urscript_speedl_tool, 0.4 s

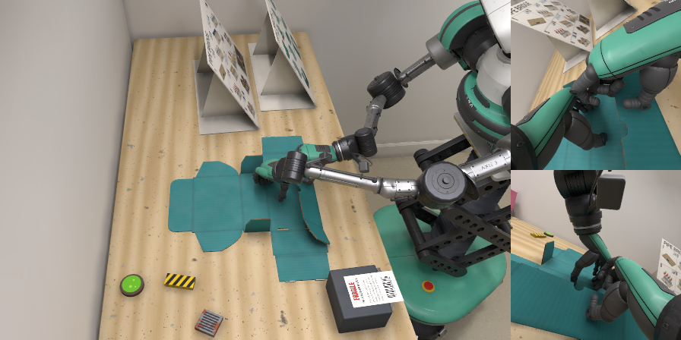R 122 956 862, -54 81 -21, -84 -54 6, 19, tips 16 25 104, 16 74 108, 6 44 75, -10 40 66, -21 39 60. L 74 983 850, 0 100 0, 42 0 -91, 56, tips 13 -13 124, 19 -84 125, 4 -84 125, -12 -85 121, -27 -87 109. Base. Camera 1001, 1 73 68, 100 -2 0

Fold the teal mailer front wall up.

speedl(in_tool([0.020, -0.039, -0.117, 0.24, -0.07, -0.28]), a=5) # right
rq_move(174) # right
set_thumb([0.000, -0.007, 0.001]) # right
set_index([0.000, 0.000, 0.000]) # right
set_middle([0.000, 0.000, 0.000]) # right
set_ring([0.000, 0.000, 0.000]) # right
set_little([0.000, 0.000, 0.000]) # right
speedl(in_tool([0.000, 0.001, 0.000, 0.00, 0.00, 0.00]), a=5) # left
rq_move(99) # left
set_thumb([0.000, 0.000, 0.000]) # left
set_index([0.000, 0.000, 0.000]) # left
set_middle([0.000, 0.000, 0.000]) # left
set_ring([0.000, 0.000, 0.000]) # left
set_little([0.000, 0.000, 0.000]) # left
set_base([0.001, 0.001, 0.001])
